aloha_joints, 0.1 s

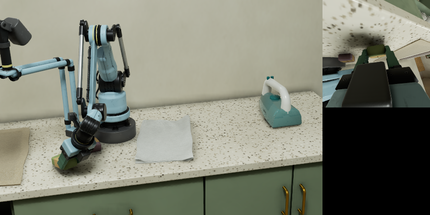R joints 60 34 147 -31 115 -54, 58 -300 42, -62 13 -78, -22 -98 2, 51. Camera 1200 -1375 844, -54 75 -38, 82 57 -4
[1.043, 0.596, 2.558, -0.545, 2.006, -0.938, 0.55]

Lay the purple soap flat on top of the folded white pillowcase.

[1.060, 0.699, 2.562, -0.631, 2.000, -1.039, 0.45]
